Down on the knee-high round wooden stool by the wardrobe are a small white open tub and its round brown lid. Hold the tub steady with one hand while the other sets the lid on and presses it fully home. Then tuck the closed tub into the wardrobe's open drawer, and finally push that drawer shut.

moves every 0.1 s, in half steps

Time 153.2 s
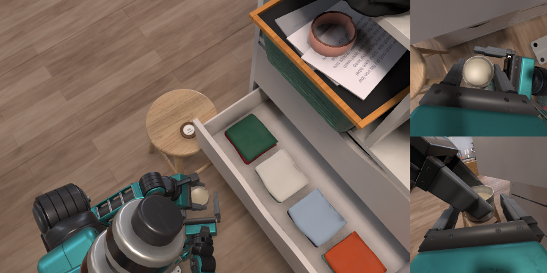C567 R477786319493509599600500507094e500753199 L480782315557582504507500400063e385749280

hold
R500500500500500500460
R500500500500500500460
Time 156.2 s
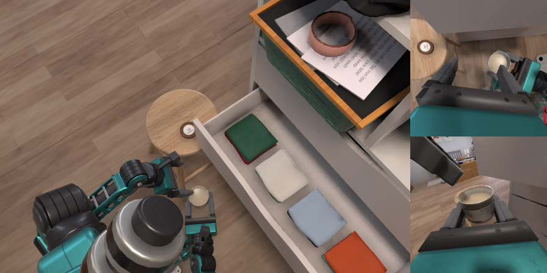C567 R477786319493509599600500507062e500753199 L467771329552583519534500406092e381747278

L459518562500468503500
L462522564500468503500
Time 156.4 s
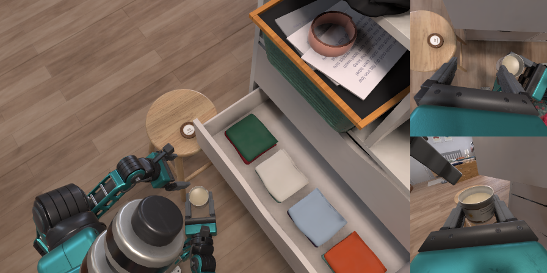C567 R477786319493509599600500507062e500753199 L462773336549584525545500411093e381747277

L465528570499468501500
L468534576500472500500
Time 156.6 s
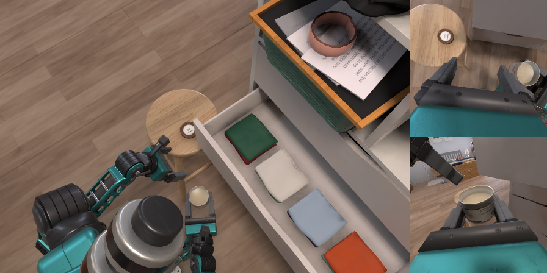C567 R477786319493509599600500507062e500753199 L458777344545584530556499417093e383748277

L470538579501474501500
L475542580501474501500e528514520
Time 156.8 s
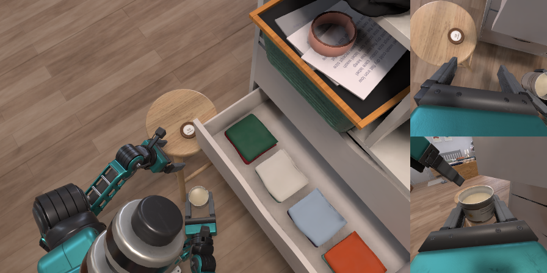C567 R477786319493509599600500507062e500753199 L455781353542584534564500423093e384749279

L480546583500476500500e532514527
L490548582500480500500e536514537
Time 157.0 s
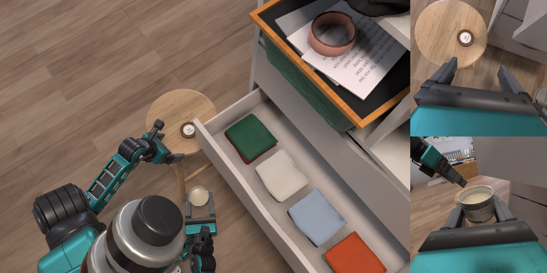C567 R477786319493509599600500507062e500753199 L453787363539584537570499429093e388751282

L503550581501484501500
L516552577501486501500
